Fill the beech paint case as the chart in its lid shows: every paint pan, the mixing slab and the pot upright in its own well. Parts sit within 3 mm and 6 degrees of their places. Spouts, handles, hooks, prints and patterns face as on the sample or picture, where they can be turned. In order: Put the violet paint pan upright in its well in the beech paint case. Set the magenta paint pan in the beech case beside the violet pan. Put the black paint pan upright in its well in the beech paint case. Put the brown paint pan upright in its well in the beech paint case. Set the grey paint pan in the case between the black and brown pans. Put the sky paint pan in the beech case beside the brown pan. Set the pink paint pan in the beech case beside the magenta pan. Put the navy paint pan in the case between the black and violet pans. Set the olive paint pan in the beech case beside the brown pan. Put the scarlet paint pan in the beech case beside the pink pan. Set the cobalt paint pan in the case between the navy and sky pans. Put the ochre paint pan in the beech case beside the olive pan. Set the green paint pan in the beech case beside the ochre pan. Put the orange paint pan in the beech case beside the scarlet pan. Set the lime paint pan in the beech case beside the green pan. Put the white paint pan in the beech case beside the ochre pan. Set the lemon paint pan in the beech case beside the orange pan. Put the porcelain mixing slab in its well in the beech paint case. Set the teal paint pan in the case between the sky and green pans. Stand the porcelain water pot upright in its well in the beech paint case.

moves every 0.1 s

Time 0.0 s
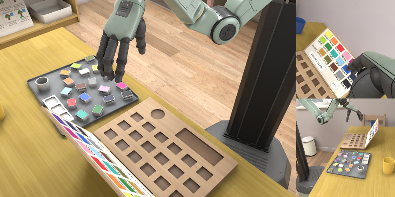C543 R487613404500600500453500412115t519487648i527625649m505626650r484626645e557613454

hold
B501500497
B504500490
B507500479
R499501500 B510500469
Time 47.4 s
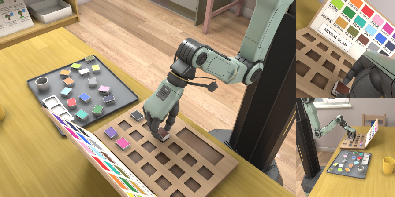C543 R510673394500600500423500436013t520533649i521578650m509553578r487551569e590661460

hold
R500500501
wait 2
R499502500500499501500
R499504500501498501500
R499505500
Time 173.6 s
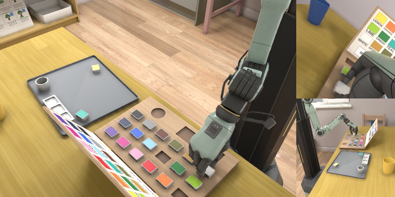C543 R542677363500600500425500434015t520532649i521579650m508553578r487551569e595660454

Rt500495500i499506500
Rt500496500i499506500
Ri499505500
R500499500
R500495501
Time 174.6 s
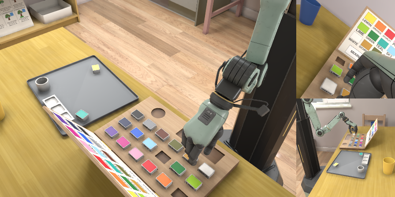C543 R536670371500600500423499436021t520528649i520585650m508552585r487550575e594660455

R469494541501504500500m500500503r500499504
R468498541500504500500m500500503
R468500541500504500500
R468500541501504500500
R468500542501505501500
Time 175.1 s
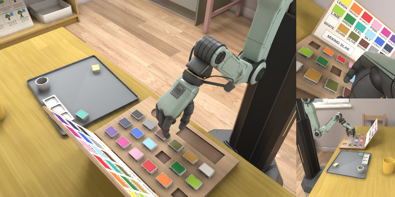C543 R518668393501600500418500442022t519527649i520585650m508552589r487549579e593661460

R468500542501505501500
R468500541501504500500
R468500541500504500500
R468500541500505501500
R468500541501505501500
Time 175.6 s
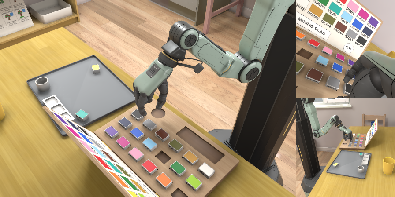C543 R500668416500600499414500449022t519527649i520585650m508552589r487549579e589661463

R468500541501504500500
R468500542501504500500
R468500542501505501500
R468499541501505501500
R469499541501505500500
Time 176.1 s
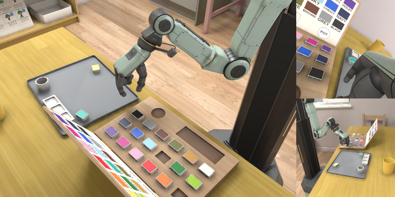C543 R482668439500600500410500457022t519527649i520585650m508552589r487549579e578659465

R469500541501504500500
R468500541500504501500
R468500541500505501500
R468500541501505501500
R468500542501504501500
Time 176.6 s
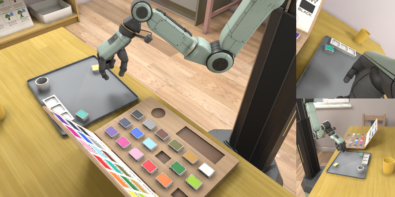C543 R465668462500600500407500464022t519527649i520585650m508552589r487549579e565655471

R469501542501504500500
R469503541500505500500
R470505538500505501500
R473507535501504501500
R479508527501503501500
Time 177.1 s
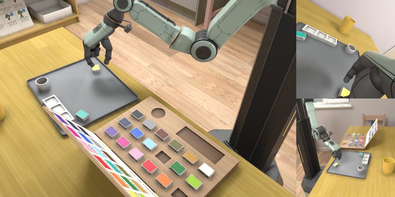C543 R448671484501600499404501472022t519527649i520585650m508552589r487549579e552648480

R485508518501502501500
R492507509
R497504503
R500502500500501501500
hold
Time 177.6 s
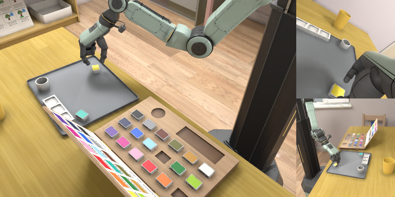C543 R444674489500600500403500474022t519527649i520585650m508552589r487549579e549646482

hold
hold
R500506499500499500500
R500512499
R500514500500499500500
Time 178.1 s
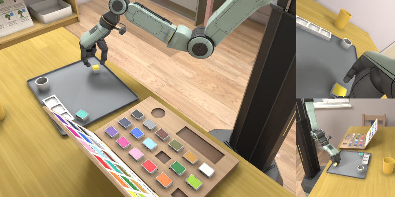C543 R444676489500600500404500473022t519527649i520585650m508552589r487549579e550647482

R500511500
R500508500
R500504500
R500502500
hold
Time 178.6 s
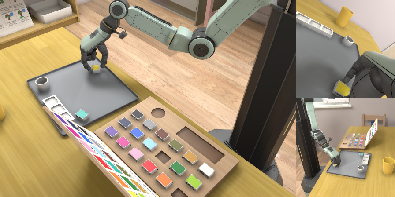C543 R444680489500600500404500473022t519527649i520585650m508552589r487549579e551647481

hold
Rt500502500i500498500
Rt500505500i500495500
Rt500505500
Rt500505500i501495500
Rt500505500i501495500
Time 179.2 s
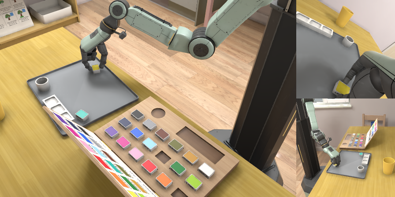C543 R444680489500600500404500473015t520532649i520580650m508552589r487549579e551647481

Ri501495500
Rt500502499i500497499
Rt500505498i500494498m500500497r500500497
Rt500506498m500500496
R500495500t501508499i501494499r500500496
R501489498i501494499m500500496r500500497
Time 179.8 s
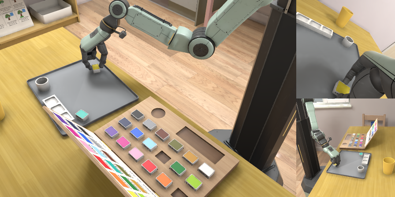C543 R444679489500600500404500473012t519534649i521578650m508552586r487549576e551647481

R504482492500499500500t501507499m500500496r500500497
R509478483500498500500m500500496r500500497
R515479471500497500500i501493498m500500496r500500497
R520483462500496500500m500500496r500501497
R523490457500496499500
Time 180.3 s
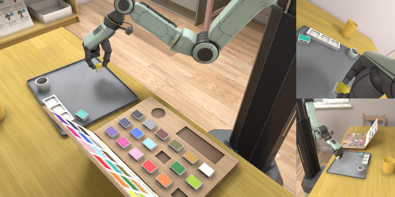C543 R451669475499600500405499468012t520534649i521578650m508553579r487549571e554649477

R524496455500496499500
R524498454500496499500m500501499r499501498
R524499455500496500500
R524500455500496500500
R524501454499496499500
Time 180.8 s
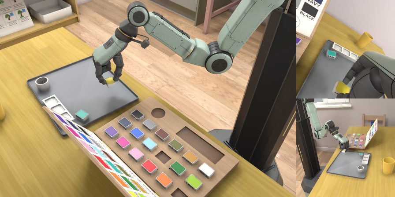C543 R465668450499600501408500461013t520534649i521578650m508553578r486551569e564654468

R524500454499496499500
R524500455499496500500
R524500455500496500500
R524500455500496499500
R524500454499496499500
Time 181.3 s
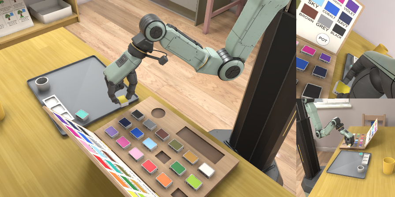C543 R477668427500600501411500455013t520534649i521578650m508553578r486551569e572657461

R523500455499496500500
R524500455499496500500
R524500455499496499500
R524500455500496499500
R524500454500496500500
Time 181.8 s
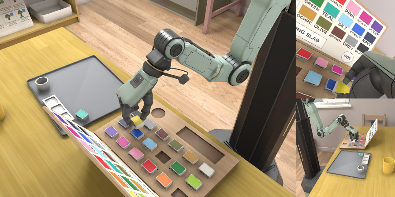C543 R492668400500600501414501448013t520534649i521578650m508553578r486551569e577658455

R524500454499496500500
R524499455499496500500
R524499455499496500500
R524500455499496500500
R524500455500496499500
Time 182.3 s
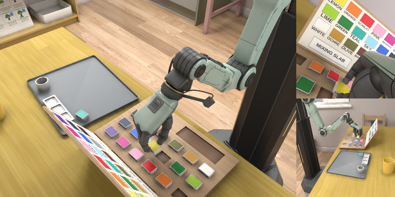C543 R505668375500600501418500442013t520534649i521578650m508553578r486551569e579657447

R523500455500496500500
R523501455499496500500
R524502455499497500500
R523503458499497500500
R521505462499496500500
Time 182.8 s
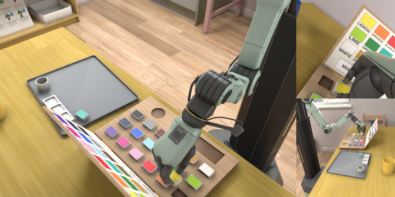C543 R518670351500600501422500437013t520534649i521578650m508553578r486551569e580654437

R515508471
R510508481499498499500
R505507491
R501505498
hold
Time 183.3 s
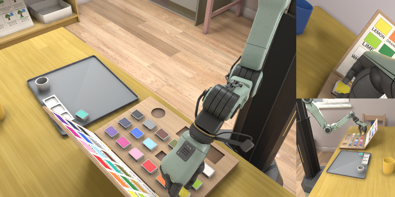C543 R522673343500600500424500435013t520534649i521578650m508553578r486551569e581653433

hold
hold
R499502500
R498504500
R498504500500500501500
R499504500
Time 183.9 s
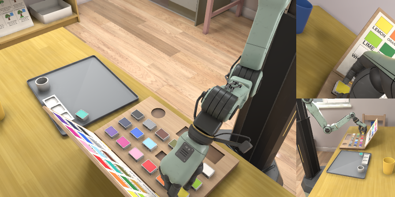C543 R521675343500600500424500435013t520534649i521578650m508553578r486551569e581653434

R500505500
R500506500
R500504500
hold
hold
Rt501503499i500497499
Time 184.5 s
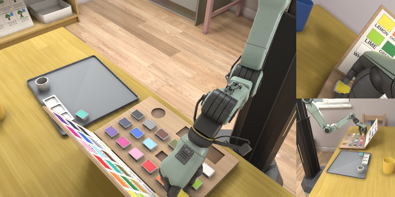C543 R521677343500600500424500435013t520534649i521578650m508553578r486551569e582654434

Rt501500500i500499500
Rt500499500i500501500
hold
Rt500499500i500501500
Rt500498500i500501500
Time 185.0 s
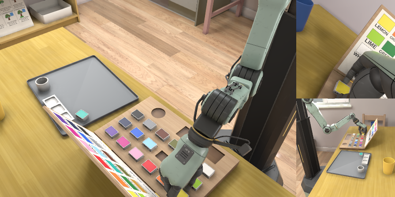C543 R521677343500600500424500435015t520532649i521580650m508553578r486551569e582654434

Rt500495500i500504500
Rt500494500
Ri500502500
Rt500499500
R500498500
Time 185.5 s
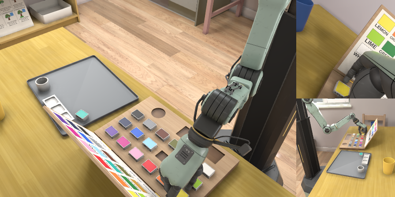C543 R521677343500600500424500435022t520527649i521583650m508553578r486551569e582654434

R500493500
R498486504m500499504r500499504
R494479510i499501500m500500507r500499506
R487479520t500498500i499504500m500500507r501498508
R478484532501501499500t500494500i499507500m500500507r501499506
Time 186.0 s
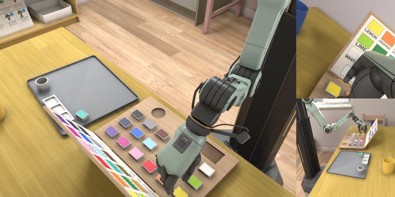C543 R518669348499600500424499435022t520527649i520584650m508553584r486549575e580653434

R472491540t500491500i500509500m500499504r500499505
R469496542500501500500t500492500i500508500m500499504
R467499542
R466500541
R466500539
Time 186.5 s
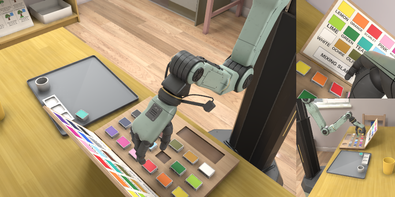C543 R501666370500600500423500436036t519518649i520594650m508552589r486548579e575655443

R464500538501501500500
R462500537
R462500536500501500500
R461500535
R459500534
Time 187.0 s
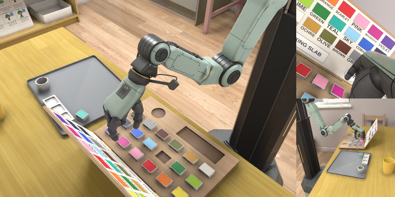C543 R480666390500600500423500437036t520518649i520594650m508552589r486548579e565653449

R458500533501501501500
R457499531
R457499530500501500500
R457500529500501500500
R456500528500501501500
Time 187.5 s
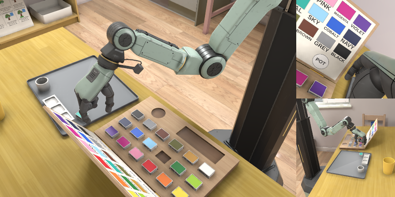C543 R456666408501600500422501438036t520518649i520594650m508552589r486548579e550646453

R455500526500501501500
R454501525
R453503523500501501500
R454506521
R457508519500501501500
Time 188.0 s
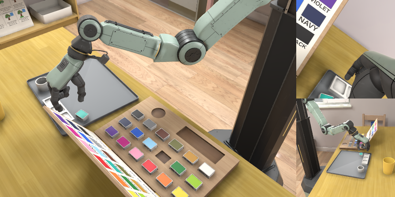C543 R431668421501600500421501439036t520518649i520595650m508552589r486548580e533634457

R464510516
R474512510
R485511505500501502500
R494507501
R499503499
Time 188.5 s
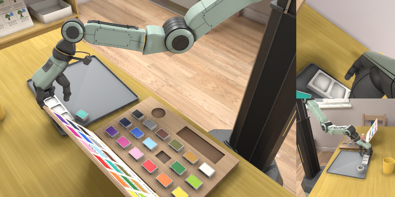C543 R418673426500600500420500440036t520518649i520595650m508552589r486548580e524625459

hold
hold
hold
R499507499t500498500i500502500
R498512498
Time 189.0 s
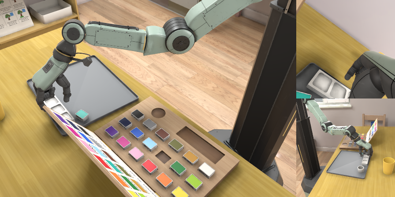C543 R418675426500600500420500440036t520518649i520595650m508552589r486548580e524626459

R498513498
R499511499
R500508500
R501505500500501500500
hold
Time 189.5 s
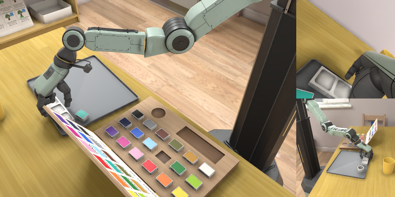C543 R418680426500600500420500440039t520516649i520596650m508552589r486548580e524626459

R500500500
hold
Rt500504500i500497500
Rt500508500i500493500
Rt500505500i500490500
Rt500500499i500495500
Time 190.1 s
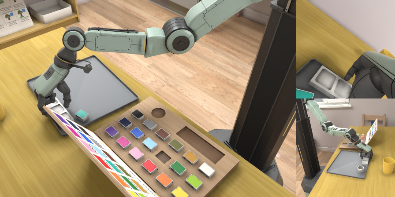C543 R418680426500600500420500440030t520522649i520590650m508552589r486548580e524626459

Rt500497500i500495500
Rt500505499i500495499
Rt501513499i501490498m500500497r500500497
Rt501514498i502489498m500500496
R500497500i502488498r501500496
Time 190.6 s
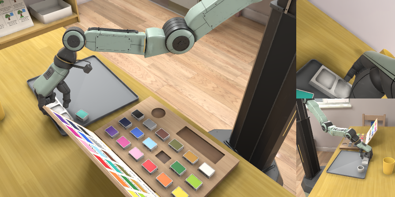C543 R418680426500600500420500440027t520523649i520587650m508552587r486548577e524626458

R501493500t501513498i502486497m500500496r501500496
R505486499t500514498i501485497m500500496
R513479498500499500500t501516498i502484497m500500496r500500497
R523477495t501516497i502484497m500500496r500500497
R532482493
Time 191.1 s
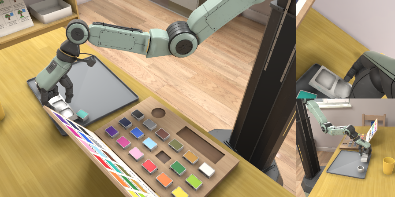C543 R423672425499600500420499440027t520523649i520586650m508552581r487548572e529630458

R539487492m500500496r500501497
R544492491
R548496489500499499500
R550499488m500502498r499501498
R550500488
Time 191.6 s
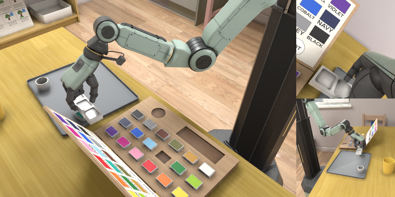C543 R447668420499600500420499439027t520524649i520586650m508552577r487549569e546645457

R549500487500499499500
R549500486r500502499
R550500486500499498500
R550500486
R549500485500499499500
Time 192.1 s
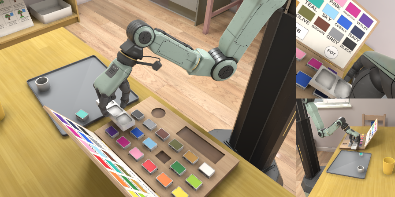C543 R474668413499600500421499439027t520523649i520586650m508554576r486552567e566655457

R549501484
R549500483500499499500
R549500483
R548500483500499499500
R547500482
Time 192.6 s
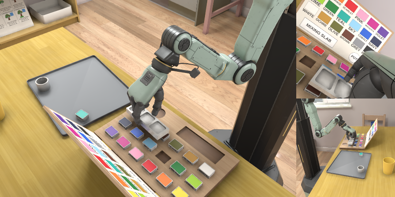C543 R501668404499600500422499438027t520524649i520586650m508554576r486552567e585660459

R547500482500499499500
R547501481
R547501480500499499500
R546502480
R543503481500499499500
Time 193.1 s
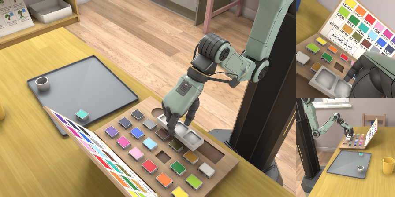C543 R527669393499600500422500437027t520524649i520586650m508554576r486552567e598661464

R539505483
R529507487
R518508491499499499500
R509506495
R502504499
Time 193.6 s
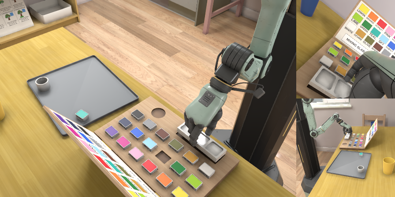C543 R541672387500600500423500436027t520524649i520586650m508554576r486552567e602662469

hold
R500500500
hold
R500499500
hold
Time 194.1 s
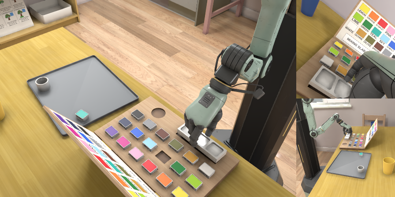C543 R541673387500600500423500436027t520524649i520586650m508554576r486552567e603662469

R500502501501499500500
R500504501501498501500
R499504501
R500503500
R500505500
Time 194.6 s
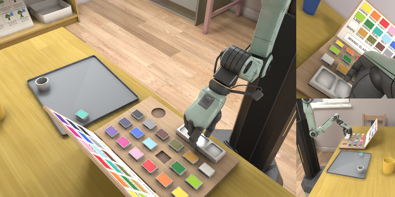C543 R540675387499600501424500434027t520524649i520586650m508554576r486552567e603662470

R500506500
R500504500
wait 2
R500500500t501511498i501489498
Rt500503500i500497500
Rt500499500i500501500
hold
Rt500499500i500501500
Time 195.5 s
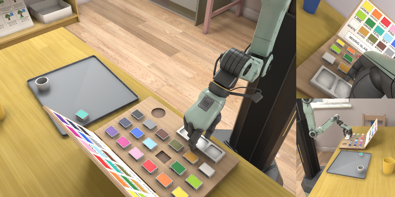C543 R540677387499600501424500434031t519521649i520589650m508554576r486552567e604662471

hold
Rt500497500i500503500
Rt500495500i500506500m500499505r500498504
Rt500496500i500505500m500498508r500499506
Rt500499500m500498509r500499506
R500499500m500500507r500499507
R500495500m500500506r500499506
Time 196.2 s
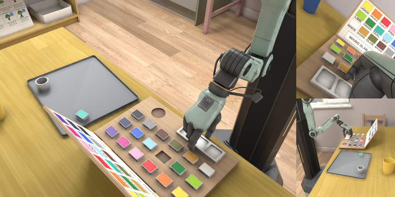C543 R540676387499600501424500435036t519518649i519594650m508552585r486550574e604662471

R497489501r500498505
R487485505500499500500
R475484509t500502500i500497500r500499502
R462487512500498499500t500505500i500495500
R453491515500497500500i500495500
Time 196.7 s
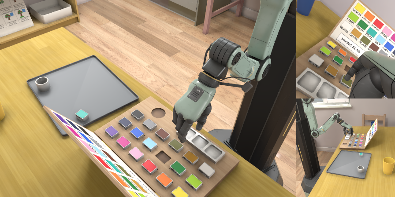C543 R530669391500600500426500433033t519520649i519591650m508552589r486548580e598661465

R450495518500498500500t500505500i500494500
R449498518500498500500t500504500i500495500
R449500518500498501500t500504500
R449500517500498501500t500500499
R449500517500498501500t500505499i501494499r500500499
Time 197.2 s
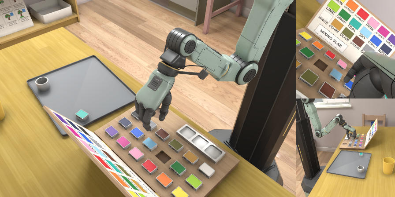C543 R502668400500600500429500429024t520526649i520585650m508552589r486548580e583659458

R449500517501497501500t500501500i500499500
R450500517t500502500i500497499
R450499518500498500500t501507499i501493499m500500498r500501498
R449500518500498500500t500501500i500502500m499500501r500500501
R449500517500498501500
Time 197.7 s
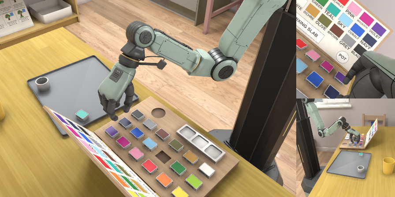C543 R474668410501600500433501426015t520531648i521579649m508552588r486549578e562653456

R450501517500498501500
R451503517500498501500
R453505516500498501500
R458507514500498501500t500499500
R467509510
